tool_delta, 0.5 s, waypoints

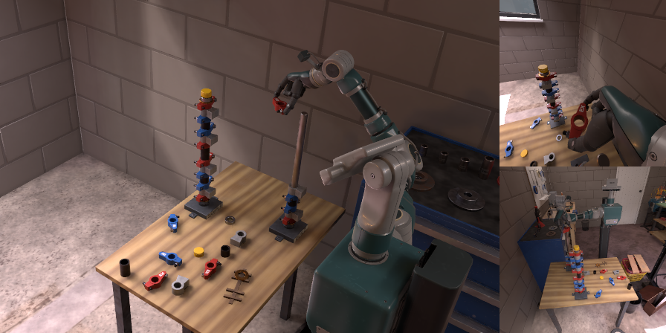R 146 770 1470, -48 86 -16, -32 0 95, 50, tips 15 2 125, 14 90 126, 6 45 62, -10 42 56, -22 42 51. Base. Camera 1248, 4 57 82, 100 -6 0

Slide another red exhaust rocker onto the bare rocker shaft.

R429467429501499498485t501523499i502476499m500499501r500500501l500500500 B500500500
